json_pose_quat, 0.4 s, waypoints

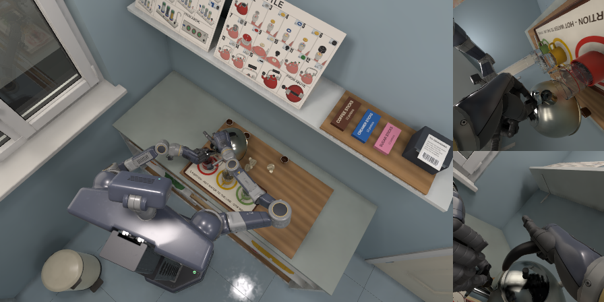R 547 -60 1063, 53 39 -75, 52 55 65, 0, tips 66 95 79, 22 40 66, 5 40 59, -12 40 54, -29 45 58. L 472 -48 1005, 78 -59 -20, 61 79 2, 0, tips 15 -35 123, 16 -56 124, 6 -45 62, -10 -43 56, -22 -41 51. Base. Camera -90 -300 2347, 41 11 -91, 37 -93 5
{"right": {"position": [0.547, -0.060, 1.063], "rotation": [0.179, 0.363, 0.863, 0.302], "gripper": 0.000, "thumb": [0.066, 0.095, 0.079], "index": [0.022, 0.040, 0.066], "middle": [0.005, 0.040, 0.059], "ring": [-0.012, 0.040, 0.054], "little": [-0.029, 0.045, 0.058]}, "left": {"position": [0.472, -0.048, 1.005], "rotation": [0.600, 0.256, 0.733, -0.194], "gripper": 0.000, "thumb": [0.015, -0.035, 0.123], "index": [0.016, -0.056, 0.124], "middle": [0.006, -0.045, 0.062], "ring": [-0.010, -0.043, 0.056], "little": [-0.022, -0.041, 0.051]}, "base": [0.000, 0.000, 0.000]}

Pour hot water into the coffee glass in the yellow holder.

{"right": {"position": [0.545, -0.061, 1.066], "rotation": [0.180, 0.363, 0.866, 0.293], "thumb": [0.064, 0.096, 0.079], "index": [0.023, 0.042, 0.061], "middle": [0.005, 0.044, 0.055], "ring": [-0.012, 0.043, 0.051], "little": [-0.029, 0.046, 0.058]}, "left": {"position": [0.473, -0.048, 1.004], "rotation": [0.600, 0.256, 0.733, -0.193], "thumb": [0.024, -0.074, 0.101], "index": [0.025, -0.019, 0.100], "middle": [0.006, -0.044, 0.063], "ring": [-0.010, -0.043, 0.055], "little": [-0.021, -0.041, 0.051]}}
